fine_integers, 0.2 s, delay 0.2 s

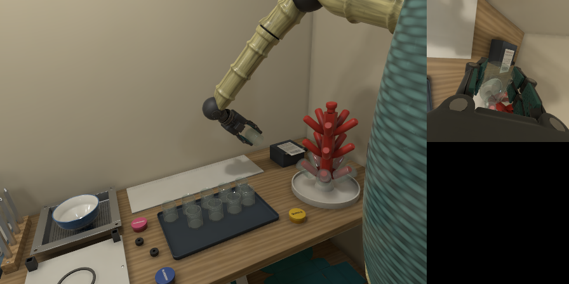R 788 -382 193, -16 -71 -69, -29 -63 72, 50. Camera 72 430 673, 70 -58 -42, -67 -74 -9
78826,-38168,19253,22878,-4254,-373,5001

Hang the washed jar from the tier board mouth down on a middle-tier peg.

74580,-43907,22256,20355,-6841,79,4096
